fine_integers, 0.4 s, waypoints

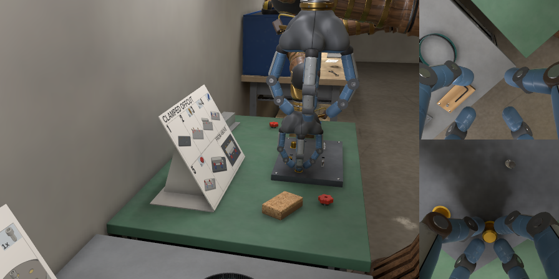R 489 189 868, 0 0 -100, -10 99 0, 24, tips 0 -21 179, 22 0 178, 0 22 179, -22 0 179. L 439 680 1183, 0 0 -100, 0 -100 0, 60, tips 0 40 179, 40 0 179, 0 -40 179, -39 0 179. Base. Camera 395 1501 1397, 27 -91 -33, -96 -28 -1
48911,18915,86775,-1620,31356,-43,2415,0,-2147,17938,2202,23,17844,3,2228,17933,-2155,-18,17870,43897,67954,118319,-31414,-4,-10,5990,0,3996,17886,3969,-2,17864,-5,-3953,17861,-3926,0,17872,0,0,0

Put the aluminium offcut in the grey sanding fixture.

51848,15803,90581,-2417,31294,-69,5341,0,-3868,17899,4068,23,17831,2,3840,17902,-3873,-18,17863,43870,67964,118336,-31413,-4,-16,5963,0,3990,17887,4006,-2,17877,-5,-3986,17873,-4015,0,17873,1,15,-1
